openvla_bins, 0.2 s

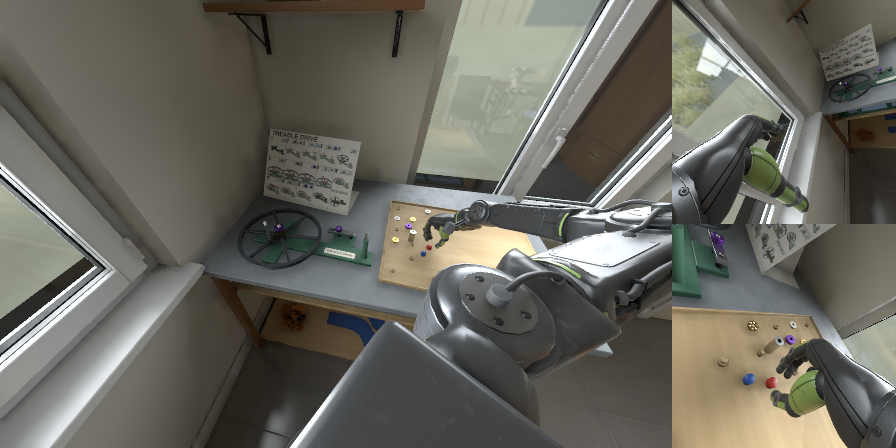R 340 59 783, 3 74 67, -43 -60 67, 25, tips 15 26 124, 23 67 125, 6 67 125, -10 40 66, -21 39 60. L -319 195 -40, -10 56 82, 35 79 -49, 96, tips 15 12 123, 21 -106 124, 4 -106 125, -13 -107 122, -28 -104 102. Base. Head -48 42. Camera 618, 0 -74 -67

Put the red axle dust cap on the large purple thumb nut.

126 136 136 128 128 128 68 128 128 128 128 128 128 128 128 128 128 128 128 128 128 128 128 128 128 128 128 128 255 128 128 128 128 128 128 128 128 128 128 128 128 128 128 128 128 128 128 128 128
